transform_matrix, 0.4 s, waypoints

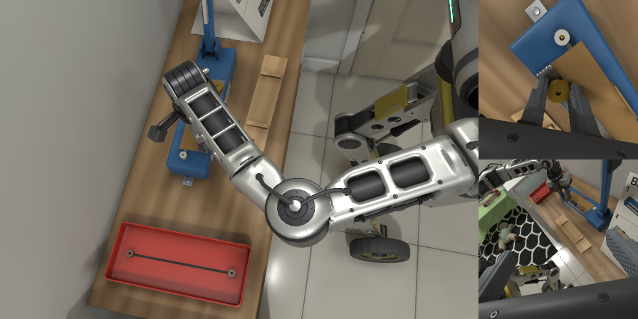R 303 -308 406, 33 79 -52, 83 -50 -23, 110. L 518 128 70, -1 0 -100, 56 -83 0, 25. Base. Camera 351 489 847, 10 -38 -92, -99 -11 -6
right matrix: 0.444 0.833 0.329 0.303 0.357 -0.501 0.789 -0.308 0.822 -0.233 -0.520 0.406; gripper: 0.110
left matrix: 0.830 0.558 -0.008 0.518 0.558 -0.830 -0.003 0.128 -0.008 -0.002 -1.000 0.070; gripper: 0.025
base: 0.000 0.000 0.000

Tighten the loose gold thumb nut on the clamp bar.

left matrix: 0.952 -0.306 -0.007 0.518 -0.306 -0.952 -0.011 0.128 -0.004 0.013 -1.000 0.070; gripper: 0.019
